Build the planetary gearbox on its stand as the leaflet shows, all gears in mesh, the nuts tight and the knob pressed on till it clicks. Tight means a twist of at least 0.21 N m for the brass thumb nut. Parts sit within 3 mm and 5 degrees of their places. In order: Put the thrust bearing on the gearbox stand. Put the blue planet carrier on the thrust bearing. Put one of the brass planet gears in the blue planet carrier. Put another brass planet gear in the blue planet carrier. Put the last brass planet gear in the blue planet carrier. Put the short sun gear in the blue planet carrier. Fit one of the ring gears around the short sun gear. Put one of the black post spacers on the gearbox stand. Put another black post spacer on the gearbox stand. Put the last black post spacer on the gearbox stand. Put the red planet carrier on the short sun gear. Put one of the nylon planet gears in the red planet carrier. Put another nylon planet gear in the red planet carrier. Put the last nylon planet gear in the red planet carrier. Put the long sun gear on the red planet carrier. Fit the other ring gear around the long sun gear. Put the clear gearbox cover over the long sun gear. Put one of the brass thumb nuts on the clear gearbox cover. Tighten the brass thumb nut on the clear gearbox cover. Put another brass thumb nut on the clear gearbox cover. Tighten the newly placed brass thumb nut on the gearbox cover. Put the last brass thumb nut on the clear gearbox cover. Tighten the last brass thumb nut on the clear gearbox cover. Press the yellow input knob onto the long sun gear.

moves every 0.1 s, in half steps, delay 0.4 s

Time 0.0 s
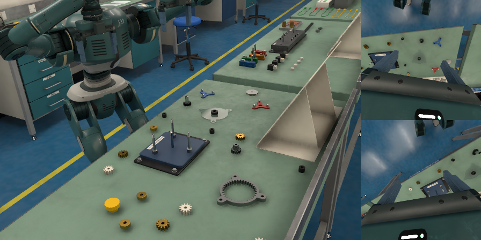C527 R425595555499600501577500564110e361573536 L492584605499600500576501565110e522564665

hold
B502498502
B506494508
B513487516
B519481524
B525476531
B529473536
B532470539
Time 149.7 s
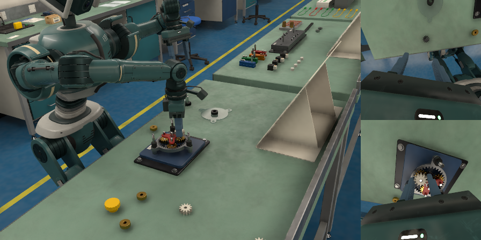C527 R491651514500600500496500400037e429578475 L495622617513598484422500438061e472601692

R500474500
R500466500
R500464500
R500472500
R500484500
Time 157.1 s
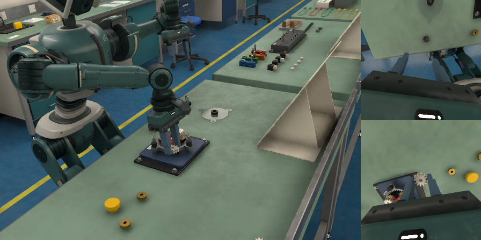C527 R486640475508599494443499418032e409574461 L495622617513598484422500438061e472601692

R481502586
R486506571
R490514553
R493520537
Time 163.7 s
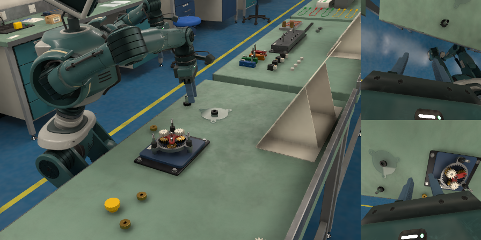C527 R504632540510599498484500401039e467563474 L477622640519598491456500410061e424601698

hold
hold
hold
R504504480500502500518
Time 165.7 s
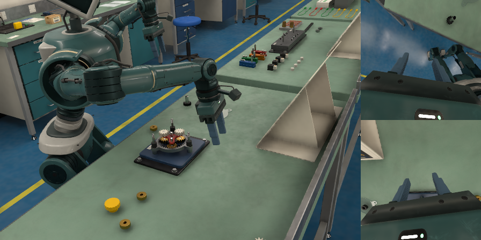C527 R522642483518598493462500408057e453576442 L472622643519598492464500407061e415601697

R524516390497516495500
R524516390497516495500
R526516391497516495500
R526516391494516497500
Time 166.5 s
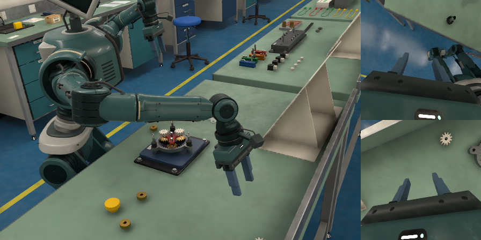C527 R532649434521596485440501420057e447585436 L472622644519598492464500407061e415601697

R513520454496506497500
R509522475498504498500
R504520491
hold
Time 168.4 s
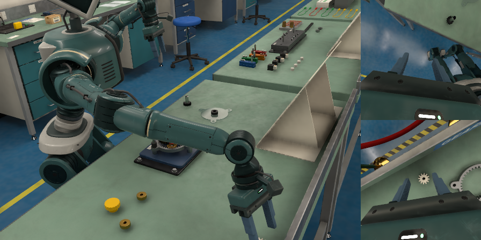C527 R538659405522595478428500430057e457592442 L472622644519598492464500407061e415601697

R500516500500500500497
R500508500
hold
hold
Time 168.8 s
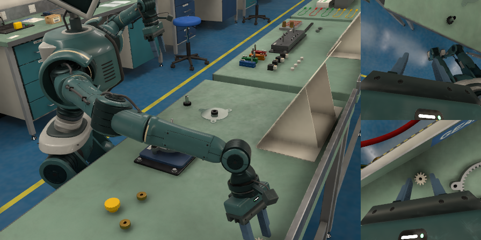C527 R536664404521595478428500431045e455594440 L472622643519598492464500407061e415601697

R500500500500500500494
hold
R500500500500500500494
hold
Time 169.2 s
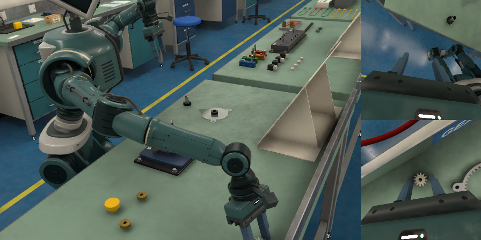C527 R536666404521595478428500431042e456595441 L472622643519598492464500407061e415601697

R500500500500500500494
hold
R500498500500500500494
R500484500
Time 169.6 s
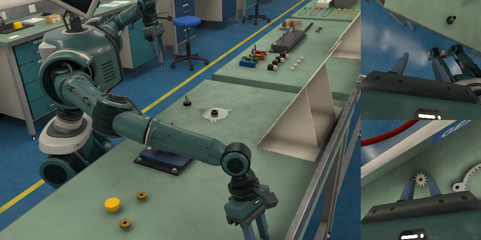C527 R536666404521595478428500431032e456595441 L472622643519598492464500407061e415601697

R500468500
R500458500e492476498
R498456500
R500466500
R500480500
R500492500
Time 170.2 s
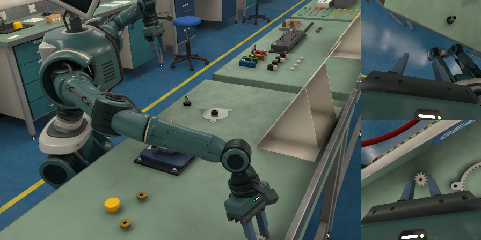C527 R536662405521595478428500431032e455593440 L472622643519598492464500407061e415601697

hold
hold
R500480500
R499458506500498500500
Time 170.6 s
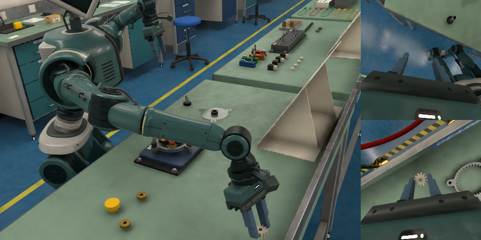C527 R536655405521595478428500431032e454590440 L472622643519598492464500407061e415601697

R489438524500486500500
R477434544500470500500
R464454570500452500500
R455480593500438502500
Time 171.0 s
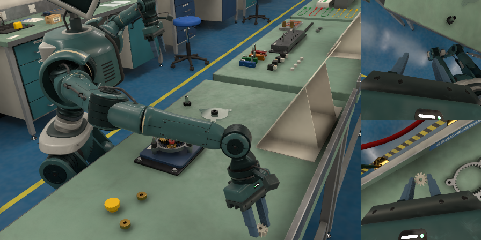C527 R536653404521595478428500431032e454589440 L472622643519598492464500407061e415601697

R451496603500432502500
R451500606502430502500
R448502608502430502500
R448502608502430500500
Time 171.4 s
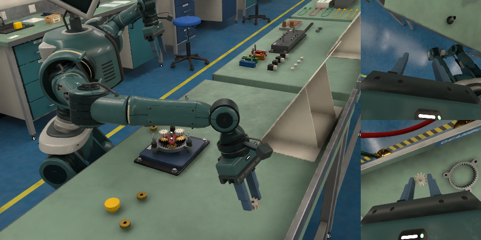C527 R531641414526595483445500416032e443585435 L472622644519598492464500407061e415601697

R447502606502430500500
R445502605502430502500
R445502605500430502500
R445504605500430502500
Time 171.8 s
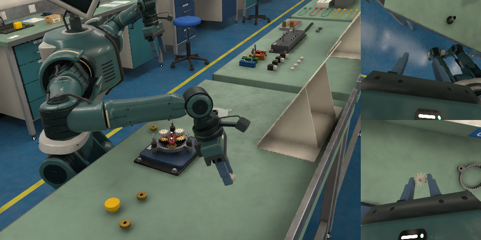C527 R521640437531595497494499400032e429589430 L472622643519598492464500407061e415601697

R445502605502430502500
R443502605502430502500e506490503
R443502605502430500500e514486503
R443502601502432500500e525480507
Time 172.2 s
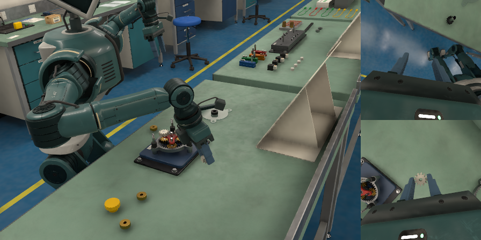C527 R509640460528595513546499411032e423592428 L472622643519598492464500407061e415601697

R450504590500438502500e533482507
R457504575500448502500e537486509
R466508559502460502500e529484508
R475512542502470500500e525488509
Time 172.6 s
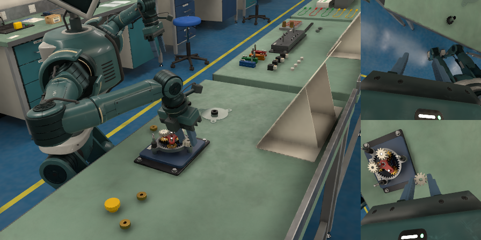C527 R496640484517595526585499447032e424591429 L472622643519598492464500407061e415601697

R485516526502482500500
R494516511500492500500
R499510504
hold
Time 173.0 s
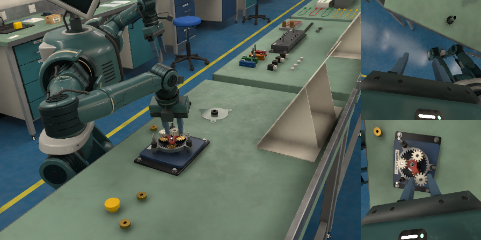C527 R487641500505595530599500485032e431587431 L472622643519598492464500407061e415601697

hold
hold
hold
R499508496
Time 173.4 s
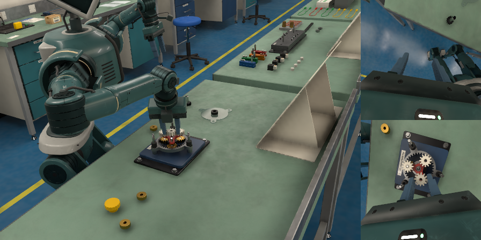C527 R485644504502595530600500494032e434586431 L472622643519598492464500407061e415601697

R497514493500502500500
R497514493
R498514498
R500514500
R500514500
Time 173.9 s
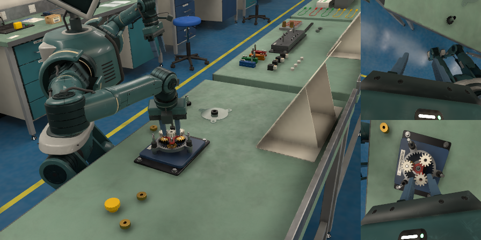C527 R485645503502595530600500493032e433587431 L472622644519598492464500407061e415601697

R500514500
R500512500
hold
R500504500
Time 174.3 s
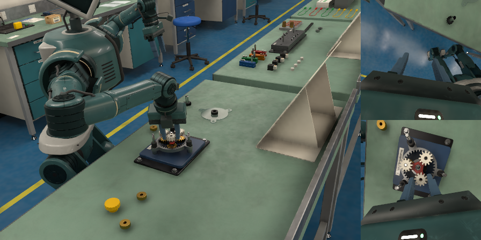C527 R484648503502595530600500493032e433588431 L472622644519598492464500407061e415601697

hold
hold
R500502500500500500515
R500502500500500500507
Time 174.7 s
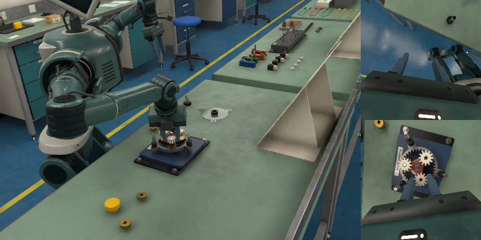C527 R484650503502595530600500493032e433588431 L472622644519598492464500407061e415601697

R500502500
hold
R500492500
R500480500
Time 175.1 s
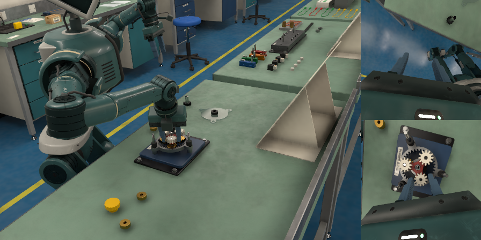C527 R484650503502595531600500493041e433589431 L472622643519598492464500407061e415601697

R500470500
R500464500
R500468500
R500480500
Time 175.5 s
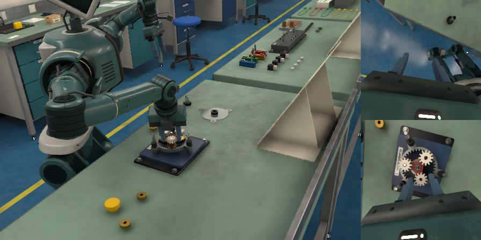C527 R484649503502595531600500493039e433589431 L472622643519598492464500407061e415601697

R500490500
hold
R500498500
hold
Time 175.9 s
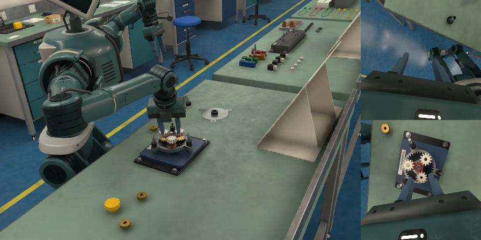C527 R484642503503595531600500493039e432587431 L472622643519598492464500407061e415601697

hold
hold
R503498517500500500503
R505494538498500502500
R508494565496498501496e566460529
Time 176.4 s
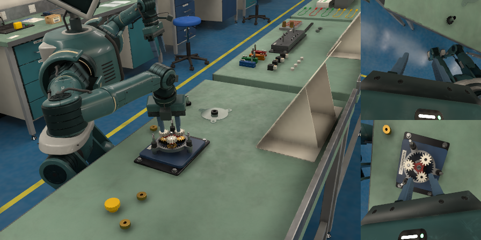C527 R484641503502595531600500493039e432587431 L472622643519598492464500407061e415601697

R510498585496498501500e585450545
R511500598494498501500
R513500602494498501500
R512500606496500499500
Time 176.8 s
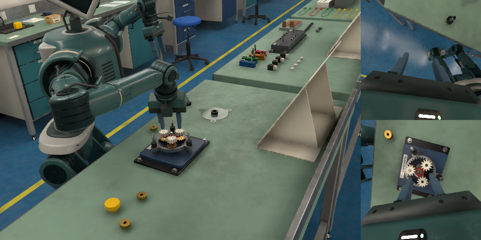C527 R485640509502596529600500493042e436585432 L472622643519598492464500407061e415601697

R512500606496500499500e583464596
R512500606494498499500e577466605
R514500607494498499500e567476607
R514500605496498501500e556486611
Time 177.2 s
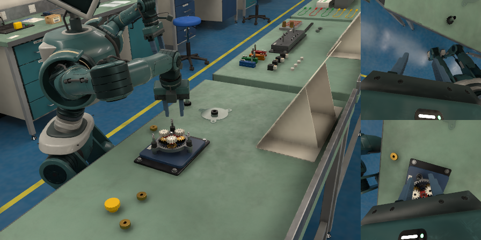C527 R488640531501597524600501494038e457574446 L472622643519598492464500407061e415601697

R514500605496498501500
R514500607494498499500
R512500604494498499500
R514498605496500499500
